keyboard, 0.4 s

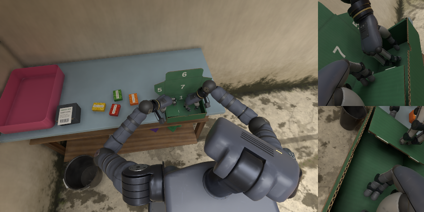R 194 951 560, 22 98 -2, -97 22 7, 23, tips 15 28 125, 23 65 126, 6 66 126, -10 40 66, -21 39 60. L 39 894 537, 15 96 24, -79 27 -56, 62, tips 15 -8 124, 24 -85 125, 6 -86 125, -10 -40 66, -21 -39 60. Base. Camera 972, -2 85 52, 100 2 0

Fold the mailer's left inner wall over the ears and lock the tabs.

R> z14 middle 1 -1 -1 L> d1 f10 s2 k9 j13 x1
